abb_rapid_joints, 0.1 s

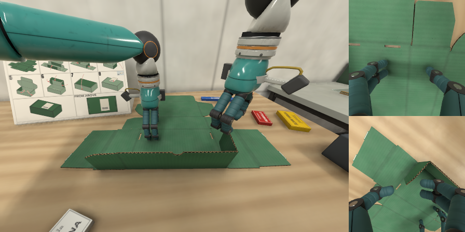R joints 91 55 -88 109 88 -73 -59, 421 -136 99, 0 1 -100, -67 74 1, 48, tips 0 -33 129, 12 32 131, -12 32 130. L joints 76 30 -69 73 73 -83 -123, 515 69 19, -1 0 -100, 100 1 -1, 80, tips 0 49 146, 12 -48 146, -12 -48 146. Torso joints 476. Base. Head 0 33. Camera 195 0 270, 84 0 -54, 0 -100 0
T_ROB_R: MoveAbsJ [91.4,55.0,-87.8,109.0,88.3,-72.8,-59.1], vmax, fine, tool0;
T_ROB_R: g_MoveTo 47.6;
T_ROB_R: Set_thumb [0.0,-32.8,129.4];
T_ROB_R: Set_index [11.5,32.0,130.6];
T_ROB_R: Set_middle [-11.5,32.0,130.3];
T_ROB_L: MoveAbsJ [76.2,30.0,-69.3,72.5,73.4,-82.5,-122.7], vmax, fine, tool0;
T_ROB_L: g_MoveTo 80.2;
T_ROB_L: Set_thumb [0.0,49.1,145.5];
T_ROB_L: Set_index [11.5,-48.4,146.1];
T_ROB_L: Set_middle [-11.5,-48.2,146.1];
Set_torso [476.2];
Set_base [0.0,0.0,0.0];
Set_head [0.0,33.0];

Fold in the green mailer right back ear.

T_ROB_R: MoveAbsJ [91.1,55.0,-86.9,104.0,89.9,-73.5,-53.4], vmax, fine, tool0;
T_ROB_R: g_MoveTo 47.8;
T_ROB_R: Set_thumb [0.0,-32.8,130.0];
T_ROB_R: Set_index [11.5,31.9,131.2];
T_ROB_R: Set_middle [-11.5,31.6,130.9];
T_ROB_L: MoveAbsJ [75.2,29.6,-70.2,72.1,72.3,-81.1,-122.8], vmax, fine, tool0;
T_ROB_L: g_MoveTo 65.2;
T_ROB_L: Set_thumb [0.0,41.5,145.5];
T_ROB_L: Set_index [11.5,-43.1,146.9];
T_ROB_L: Set_middle [-11.5,-41.5,147.6];
Set_torso [474.8];
